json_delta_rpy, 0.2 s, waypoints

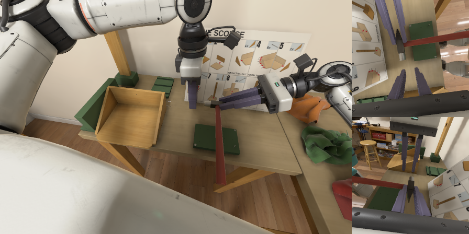R 479 -31 109, -17 85 -50, 98 19 0, 21. L 443 70 117, 3 -12 -99, -99 -16 -1, 28. Base. Head 20 52. Camera 141 26 414, 58 21 -79, 34 -94 0

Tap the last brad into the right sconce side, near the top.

{"right": {"position": {"x": 10.6, "y": -64.5, "z": 6.3}, "rotation": {"roll": 0.6, "pitch": 0.6, "yaw": -0.6}, "grip": 0.00}, "left": {"position": {"x": -27.9, "y": -55.0, "z": 2.8}, "rotation": {"roll": -5.6, "pitch": -0.7, "yaw": 0.0}, "grip": 0.19}, "head": {"pan": -0.1, "tilt": 0.0}}
